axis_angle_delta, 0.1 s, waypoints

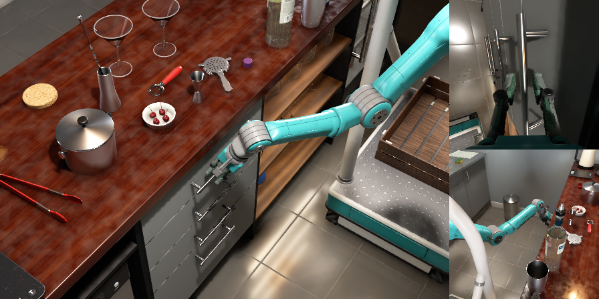R 978 -437 797, 18 -46 -87, 0 -88 47, 28. Camera 1880 252 2187, -54 -39 -75, -59 81 0

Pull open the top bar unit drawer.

position: 0.0 -0.1 -0.3; rotation: 0.36 -0.26 0.90 0.7
